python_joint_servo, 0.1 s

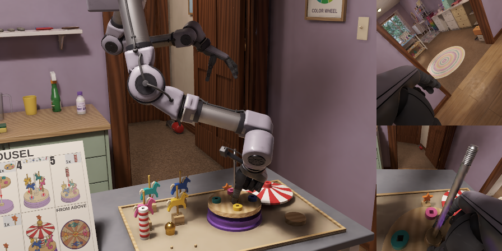R joints 3 17 70 56 -81 -73, 324 -286 74, -32 10 -94, 41 91 -4, 15, tips 15 25 124, 22 65 125, 5 45 63, -12 43 56, -28 40 51. L joints -29 31 131 12 -59 25, 359 351 311, 7 0 -100, -100 -2 -7, 96, tips 15 12 123, 26 -105 124, 5 -106 125, -16 -106 122, -40 -102 103. Torso joints 736. Base. Camera 139 -1402 612, 4 96 -28, 100 -5 -2
right.servo_j([0.045, 0.288, 1.228, 0.981, -1.415, -1.281])
right.gripper.move(0.015)
right.move_thumb(0.015, 0.025, 0.124)
right.move_index(0.022, 0.065, 0.125)
right.move_middle(0.005, 0.045, 0.063)
right.move_ring(-0.012, 0.043, 0.056)
right.move_little(-0.028, 0.040, 0.051)
left.servo_j([-0.498, 0.545, 2.289, 0.203, -1.036, 0.428])
left.gripper.move(0.096)
left.move_thumb(0.015, 0.012, 0.123)
left.move_index(0.026, -0.105, 0.124)
left.move_middle(0.005, -0.106, 0.125)
left.move_ring(-0.016, -0.106, 0.122)
left.move_little(-0.040, -0.102, 0.103)
torso.move(0.736)
base.move(0.000, 0.000, 0.000)

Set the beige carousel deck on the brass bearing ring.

right.servo_j([0.039, 0.291, 1.245, 0.983, -1.421, -1.271])
right.gripper.move(0.018)
right.move_thumb(0.015, 0.022, 0.124)
right.move_index(0.022, 0.068, 0.125)
right.move_little(-0.028, 0.041, 0.051)
